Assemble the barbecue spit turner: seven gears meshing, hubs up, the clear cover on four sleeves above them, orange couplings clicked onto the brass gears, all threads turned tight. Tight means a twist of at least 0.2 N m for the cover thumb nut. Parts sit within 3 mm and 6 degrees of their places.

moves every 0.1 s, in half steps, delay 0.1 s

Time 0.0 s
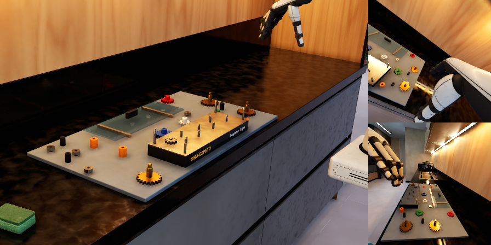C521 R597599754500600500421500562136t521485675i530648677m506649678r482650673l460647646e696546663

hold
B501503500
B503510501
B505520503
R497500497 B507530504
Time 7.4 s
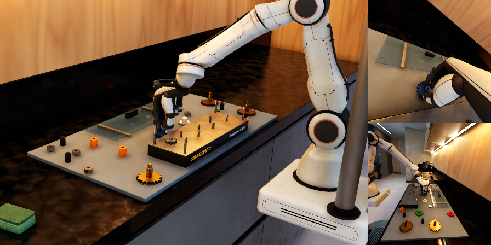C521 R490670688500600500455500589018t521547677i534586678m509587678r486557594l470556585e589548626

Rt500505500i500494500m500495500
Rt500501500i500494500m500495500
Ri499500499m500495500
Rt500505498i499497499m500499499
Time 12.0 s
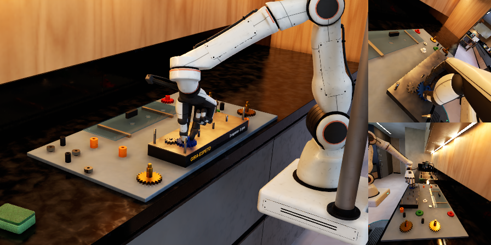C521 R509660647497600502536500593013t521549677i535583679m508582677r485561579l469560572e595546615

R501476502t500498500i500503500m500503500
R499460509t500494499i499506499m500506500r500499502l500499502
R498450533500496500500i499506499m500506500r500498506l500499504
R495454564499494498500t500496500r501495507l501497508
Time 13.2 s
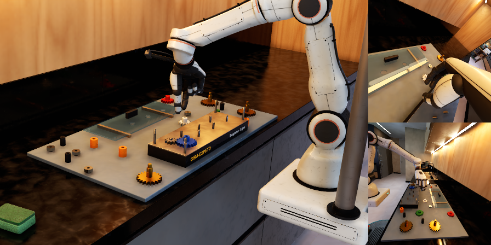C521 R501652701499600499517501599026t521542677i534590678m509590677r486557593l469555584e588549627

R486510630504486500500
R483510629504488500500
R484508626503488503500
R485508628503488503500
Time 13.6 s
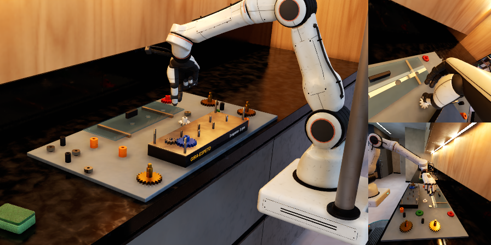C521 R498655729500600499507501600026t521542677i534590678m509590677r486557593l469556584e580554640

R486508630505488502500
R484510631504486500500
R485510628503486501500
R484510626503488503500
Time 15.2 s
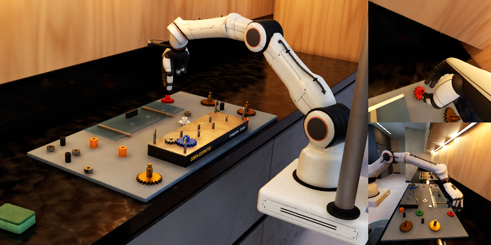C521 R491662781500600500489500599026t521543677i534590678m509590677r486557593l469556584e566581671

R499538498
R501534497
R502526499
R502512499
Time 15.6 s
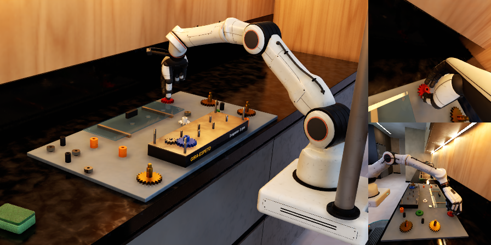C521 R490669781500600500489500599026t521543677i534590678m509590677r486557593l469556584e565583671

hold
hold
Rt500504500i500498500m500497500
Rt500505500i500496500m500496500
Rt500505500m500496500
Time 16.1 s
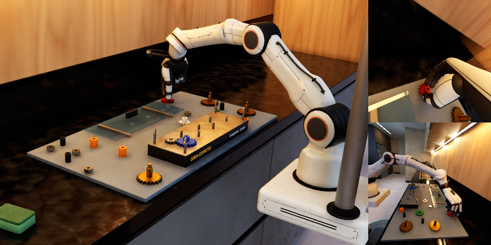C521 R490670781500600500489500599021t521545677i534589678m509588677r486557593l469556584e565583671

Rt500505500i500496500m500496500
Rt500505500i500496500m500496500
Rt500505500i500496500m500496500
Rt500500499i500496500m499500500
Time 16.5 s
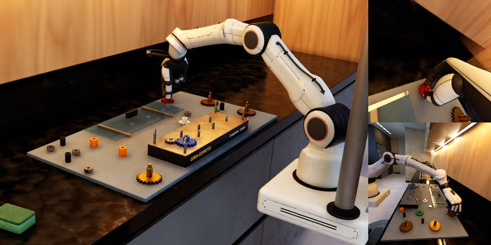C521 R490670781500600500489500599013t521550677i534584678m509584678r486557593l469556584e565583671

Rt500499499i500495500m500501500
Rt500504499i499500500m500498500
Rt501510498i499499499m500496499r500500498l501500498
Ri499500499r500500496l501501496
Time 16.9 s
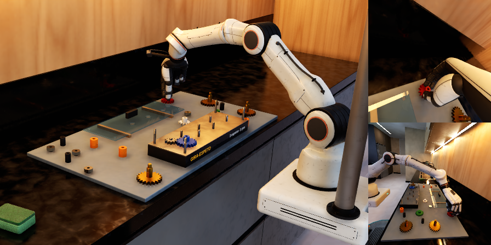C521 R490670781500600500489500599011t522550677i533583678m509584678r486557593l469556584e565583671

Ri500498499r500500496
Rt500508498i500497499m500495498r500500496l501501496
Rr500500496l501501497
Rr500501496l501501497
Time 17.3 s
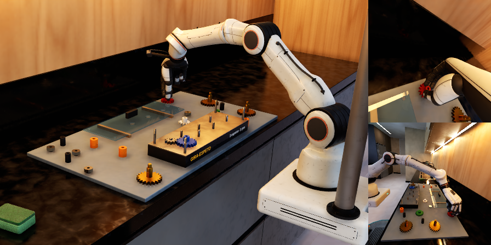C521 R490670781500600500489500599010t522552677i534583678m509584678r486557588l470557579e565583671

Ri499497499r500501496l500501497
Rt500508498r500501496l500501497
R501498497r500501496l500501497
Rt500509497i499496499m499494497r499501496l500501497
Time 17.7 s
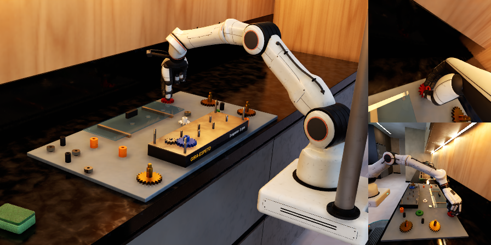C521 R490670781500600500489500599010t522552677i534583678m509584678r486558583l470558575e565583671

Rr499501497l500501497
Rr499502498
R501498497
Rt500510497r500502499
R500486496
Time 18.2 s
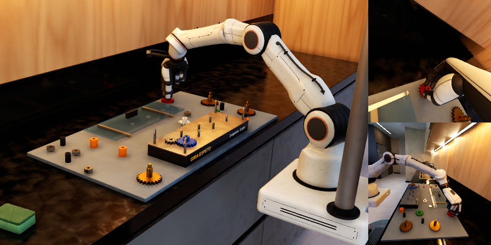C521 R490670781500600500489500599010t522552676i533582678m508584678r486560580l469560572e565583671

R502470493
R504456473503502501500
R508456439
R512462403500504500500
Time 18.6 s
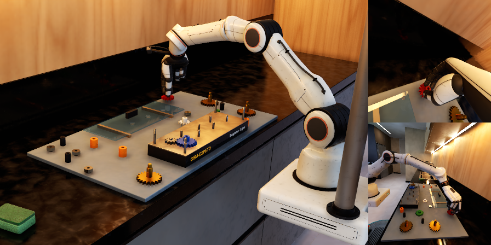C521 R491664777499600501489499599010t522552676i533582678m508584678r486561580l469559572e568575666

R514470381497506499500
R515478368497506499500
R516480363497506499500
R518480369497506497500
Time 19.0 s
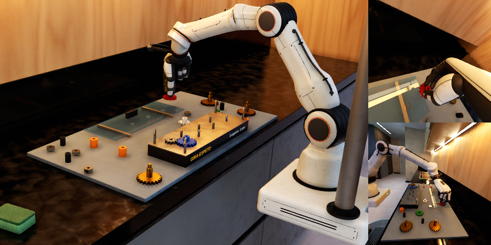C521 R493658752498600502493498600010t522552676i533582678m508584678r486561580l469559572e575560649

R517480367497506497500
R516480365497506497500
R517480367497506497500
R516480369497506497500
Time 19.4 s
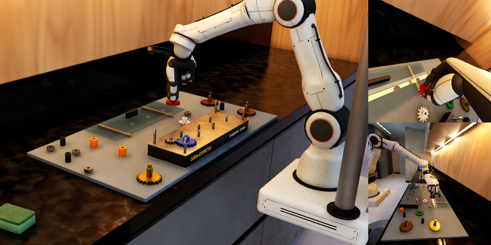C521 R497653723499600503498497600010t522552676i533582678m508584678r486561580l469559572e585551633

R517480367495506498500t499510497m500494497
R516480365495506498500
R516480365495506498500
R517480367495506498500
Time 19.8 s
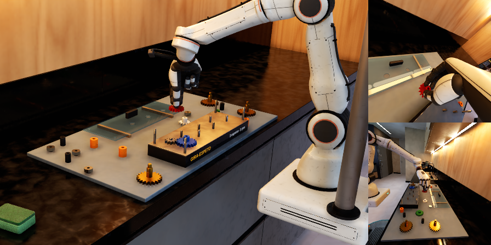C521 R500649695499600503503497600010t521552676i533582678m508584678r486561580l469559572e596546622

R518480369495504498500
R515488378495504498500
R514502392495504498500
R510520425
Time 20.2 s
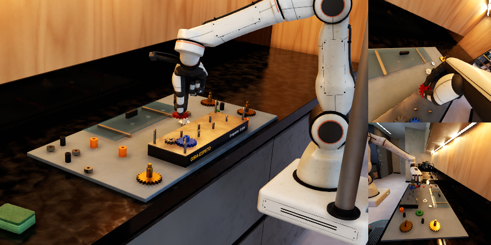C521 R503646668498600503506497600010t521552676i533582678m508584678r486561580l469559572e603545617

R505532462495502498500
R503530490
hold
hold
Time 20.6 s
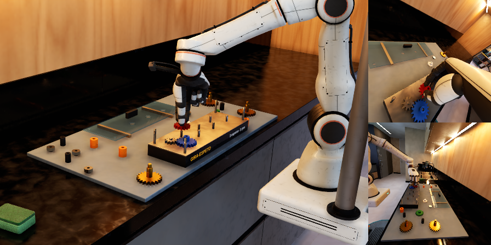C521 R504651660499600501508499600010t521552676i533582678m508584678r486561580l469559572e601545617

hold
hold
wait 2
R501500502
hold
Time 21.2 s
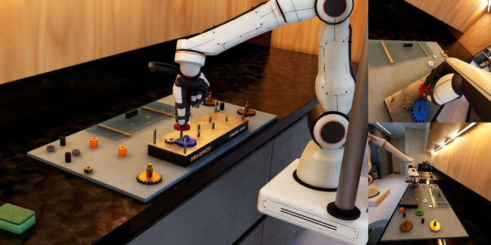C521 R504651660500600500507500600010t521552676i533582678m508584678r486561580l469559572e601545617

hold
R503500501
R504506500501496502500
R504514500500494504500
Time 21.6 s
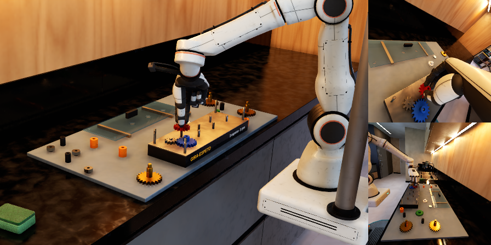C521 R504652661499600501506500600010t521552676i533582678m508584678r486561580l469559572e602545617

R504518500
R503522501499498503500
R503526501
R503528501
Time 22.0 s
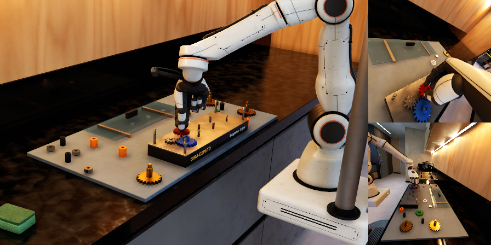C521 R504657660497600500504500600010t521552676i533582678m508584678r486561580l469559572e601545617

R503518501
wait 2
R503504501t500505499i500498499m500497499
Rt499500500i500499500m500499500
R503500501t500499500i500501500m500501500
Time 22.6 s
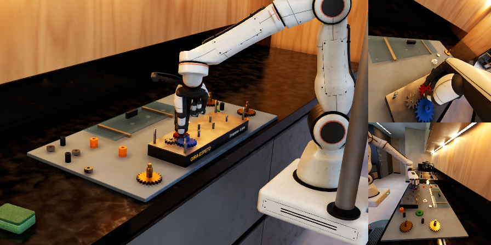C521 R504659661497600500504500600011t521550677i534582678m508584677r486561580l469559572e600545617

R503494501t500499500i500502500m500502500
R502478499t500498500i500503500m500503500
R500462494t500498500i500504500m500503500
R492452473500494500500t500493499i500506500m500506500r500500504l501498504
R482454447500488500500t500497499i500502500m500502500r500498505l500498504
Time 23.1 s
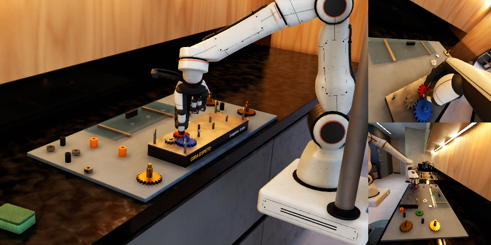C521 R504654659497600500504500600017t521548677i534586678m508587677r486561580l469559572e603545617

R469476415501480497500t501497500i500502500m500501500r500497510l501497508
R460502391501472497500l500499505
R456518382499470498500r500500505
R456520380497470499500r500500503l500500502
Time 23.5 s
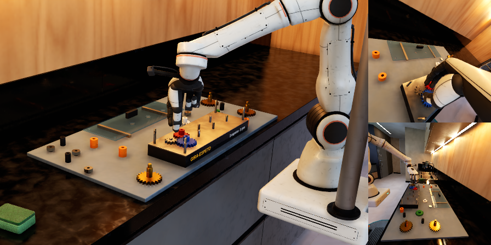C521 R497651640498600501487499599023t521544677i534588678m508589677r486558590l469556580e601545614

R456520380497468499500r500500503l501500502
R456518380497468499500l501500502
R461516393497472499500r500499502l501500502
R468514412497478499500l500500502
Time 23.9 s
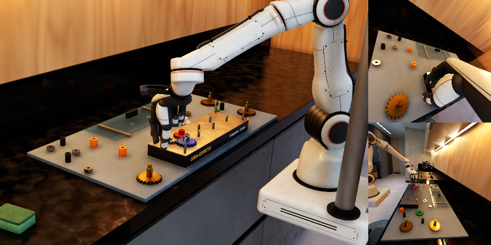C521 R487655614500600502466498594023t522544677i534588678m508589677r486558593l470556582e592547609

R477510434496482501500l500499502
R485506456496488501500
R495502481
R498500494
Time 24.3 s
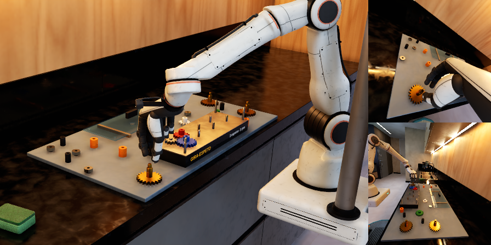C521 R482657601500600501456499590023t522544677i534588678m508589677r486557594l469556584e589548607

R500498500498498501500
hold
hold
R501514504
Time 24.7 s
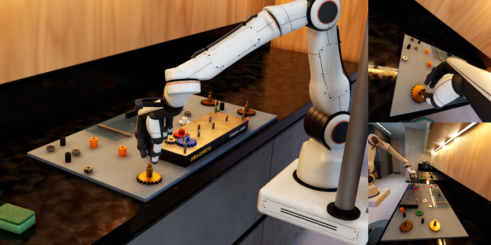C521 R482657601500600501455499589023t522544677i534588678m508589677r486557594l469555584e589548607

R500528504
R501536504
R501538502498500501500
R503536501
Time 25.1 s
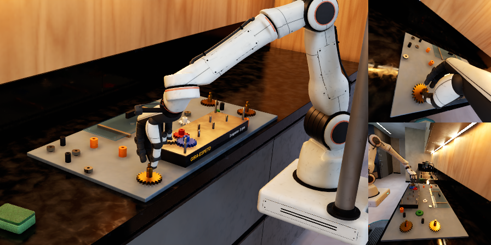C521 R482663601500600500455500589023t522544677i534588678m508589677r486557594l469555584e586549606

R503530501
R503514501
R503504501
hold
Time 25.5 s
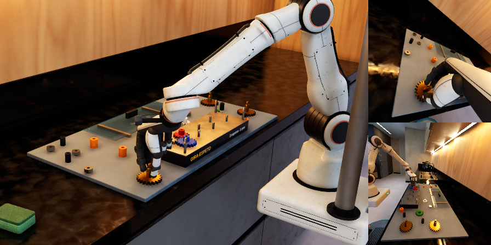C521 R482669601500600500455500589023t522544677i534588678m508589677r486557594l469555584e584550605

Rt500503500i500499500m500498500
Rt500505500i500497500m500496500
hold
Rt500505500i500496500m501496500
Rt500504500i500496500m501496500
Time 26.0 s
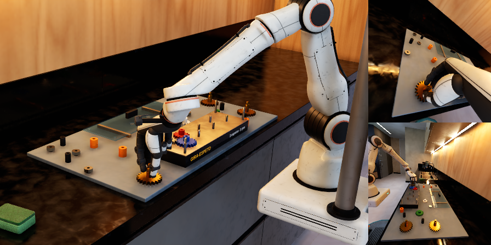C521 R482669601500600500455500589016t522549677i534586678m508586677r486557594l469555584e584550605

Rt500504500m500496500
Rt500499500i500496501m500496501
Ri500501500m500496500
Rt500504499i500499500m500499500
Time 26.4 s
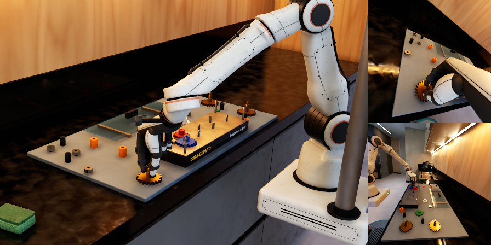C521 R482668601500600500455500589011t522550677i534582679m509582678r486557594l469555584e584550605

Rt500512497i499497498m499497498r500501497l501500498
Rt501515496i499494498m499496497r500500496l501501496
Rt501511497i499496499r500500496
Rt501512496i499495498r500500496l501501496
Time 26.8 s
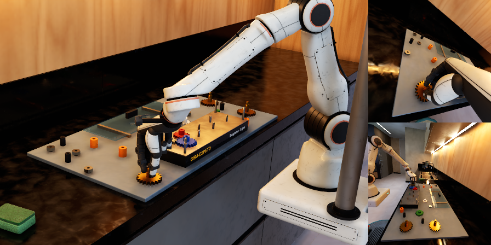C521 R482669601500600500455500589008t521552677i534582678m508580677r486557590l470556582e584550605

Rt501513496i499494498m500495498r500500496l501501497
Rt501515495r500500496l501501497
Ri499493498m500494498r500501496l500501497
Rt501516494m500494497r500501496l500501497
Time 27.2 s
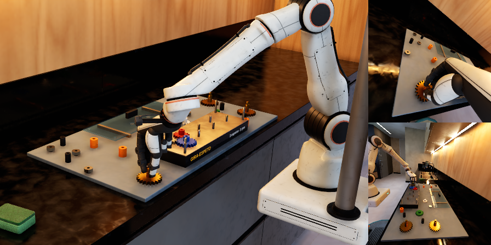C521 R482669601500600500455500589007t522553676i534582678m509580677r486557586l470557578e584550605

R501496502t501517495i498492497m500493497r499501496l500501497
R501480502r499501496l500501497
R501460502t501516495l500501497
R503432503
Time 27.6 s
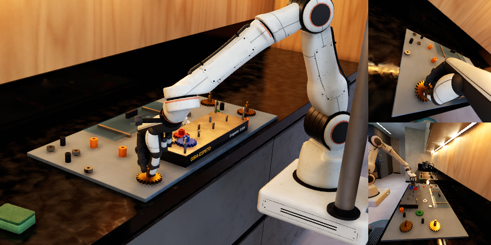C521 R482666601500600500455500589006t522553676i534582678m509580677r486558581l469559574e586549606

R507410506r500502499
R519398527
R533400552500502500500
R548432580500504500500
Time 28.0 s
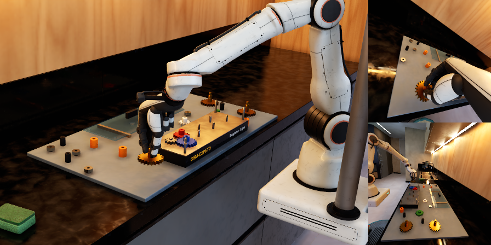C521 R484648605500600500455500589006t522553676i534582678m509580677r486560580l469559572e598546611

R561466601502504499500
R569490611502504499500r499502499
R568496609502504499500
R568500609502506499500
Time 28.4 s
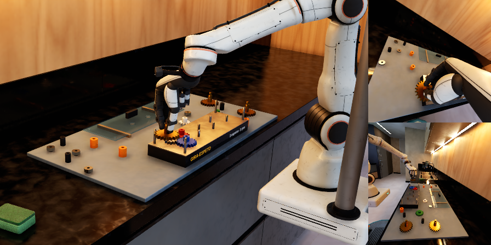C521 R497641627500600499458500591007t522553676i534582678m509580677r486561579l469559572e615544616

R567500611502506499500
R569500611
R568502609504504499500
R558510593504506500500
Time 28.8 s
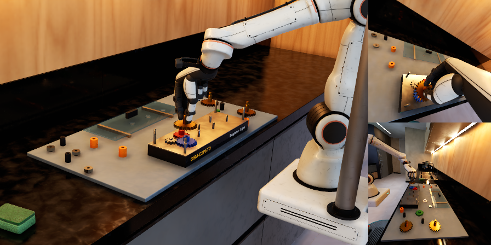C521 R511642650500600498460501592007t522553676i534582678m509580677r485561579l469559572e629546614

R546522574
R528532545
R512534519
R501522504
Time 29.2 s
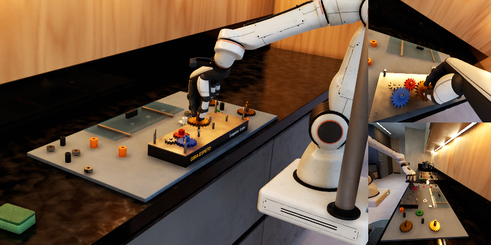C521 R520648664500600499462501592006t522553676i534582678m509580677r485561579l469559572e630546611

hold
hold
hold
R502506499502504499500
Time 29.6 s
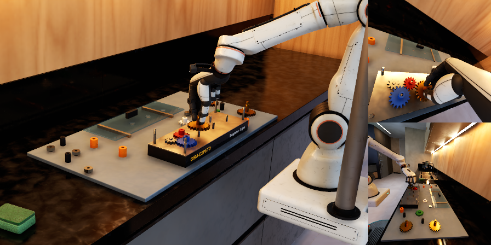C521 R519650664500600500462500593006t522553676i534582678m509580677r485561579l469559572e630546612

R503514497501506497500
R503518497
R502520499
R501524502
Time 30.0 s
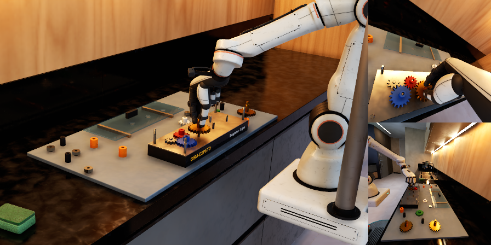C521 R520653663501600501465500594006t522553676i534582678m509580677r485561579l469559572e627546613

R501526502
R503518501
hold
hold
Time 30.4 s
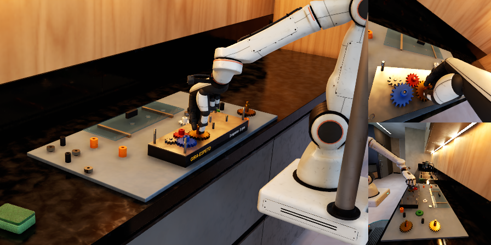C521 R520658663501600501465500594006t522553676i534582678m509580677r485561579l469559572e625545613

hold
R500500500t500512496i499493498m500495498
R500502500t500504499i499498500m500498500
R501498502t500499500i500501500m500501500l500500501
R503492501t500499500i500502500m500501500l500500501
R503478501t500498500m500502500l501500500
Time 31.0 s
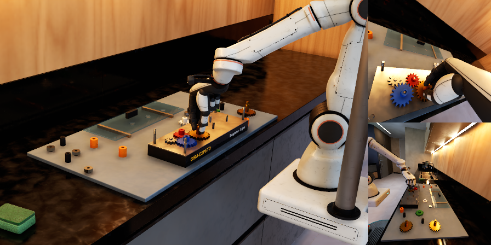C521 R520657663501600501465500594010t522551677i534584678m509582678r485561579l468559573e625545613

R501460502t500498500i500502500m500502500l501500500
R497440514t500494500i500505500m500506500r500499502l501499501
R494430534500502500500t500497500i500502500m500502500r500500505l500500504
R486456570500514500500t500494500i500506500m500506500r500499506l500499505
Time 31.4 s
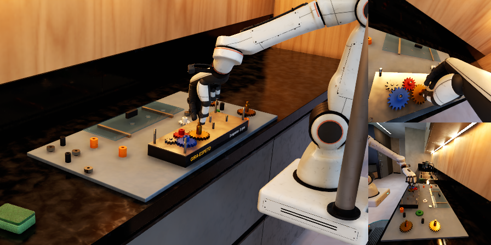C521 R519646667500600501465499594019t521547677i534588678m509586678r485561581l469559574e629546611

R480492602500526500500i500503500r500497510l502496506
R476524616500530500500l501497507
R475538619500528500500r500499503
R476544616503526501500r500500503l500501504
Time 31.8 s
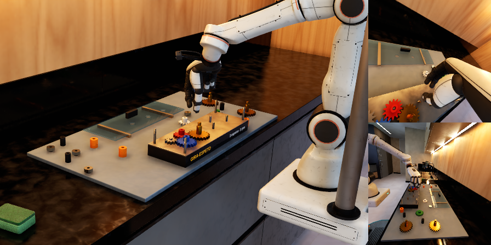C521 R514648690501600499484501599026t521543677i534591678m509590678r486558591l469556582e610544617

R478544616504526500500l501500502
R480538604504524500500
R483532590505520502500r500499502l501499501
R489524564505516502500
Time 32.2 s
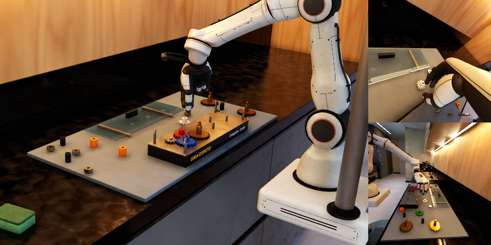C521 R509657712501600499501501600026t521543677i534591678m509590678r486558593l470555584e592548629

R494516541503510501500
R497508520
R500502506503502501500
hold
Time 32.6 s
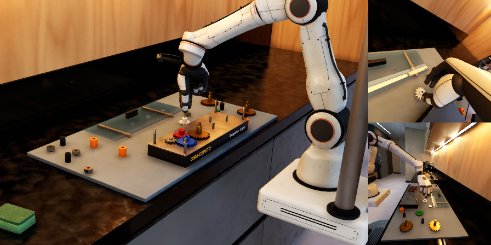C521 R508659718500600499506501600026t521543677i534591678m509590678r486557594l470555585e588550633

hold
hold
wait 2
R501500497
hold
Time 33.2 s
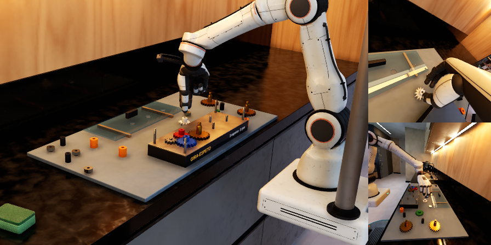C521 R508659718500600500506500600026t521543677i534591678m509590678r486557594l470555585e588549632

hold
hold
R504510499
R504522499
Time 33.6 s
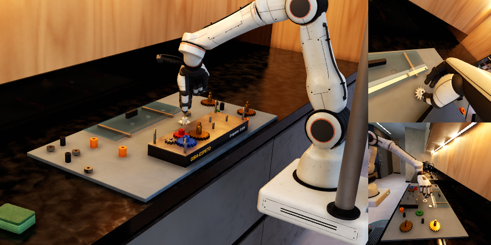C521 R508660718500600500506500600026t521543677i534591678m509590678r486557594l470555585e588550632

R504534499
R502536499
R502534499
R502526499
